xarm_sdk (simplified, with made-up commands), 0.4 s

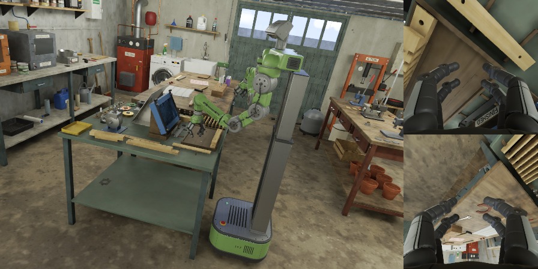R 240 -621 254, 27 -33 -91, 77 64 0, 48, tips 18 -32 147, 18 32 146, -18 32 146, -18 -32 146. L 464 38 79, -2 -1 -100, 81 59 -2, 42, tips 19 29 146, 18 -29 147, -18 -29 147, -18 29 146. Base. Camera 157 1772 833, 14 -91 -39, -97 -21 14
right.set_servo_cartesian([240.1, -620.6, 253.9, -179.9, 25.1, 130.1])
right.set_gripper_position(326)
right.move_thumb(18.4, -32.4, 146.6)
right.move_index(18.4, 31.9, 146.3)
right.move_middle(-18.4, 31.9, 146.3)
right.move_ring(-18.4, -31.9, 146.3)
left.set_servo_cartesian([463.5, 38.5, 78.6, -178.7, 0.0, 126.1])
left.set_gripper_position(284)
left.move_thumb(18.6, 29.1, 146.2)
left.move_index(18.4, -29.1, 146.7)
left.move_middle(-18.4, -29.1, 146.7)
left.move_ring(-18.4, 29.0, 146.2)
base.move(0.0, 0.0, 0.0)

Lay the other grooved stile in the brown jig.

right.set_servo_cartesian([240.3, -620.4, 254.0, -179.8, 25.1, 130.1])
right.set_gripper_position(327)
right.move_thumb(18.4, -32.3, 147.1)
right.move_index(18.4, 32.4, 145.9)
right.move_middle(-18.4, 32.4, 145.9)
right.move_ring(-18.4, -32.3, 145.9)
left.set_servo_cartesian([542.5, 115.4, 77.9, -179.5, 0.0, 148.0])
left.move_thumb(18.6, 28.6, 146.1)
left.move_index(18.4, -29.8, 146.7)
left.move_middle(-18.4, -29.8, 146.7)
left.move_ring(-18.4, 28.8, 146.1)
base.move(0.1, 0.1, 0.0)
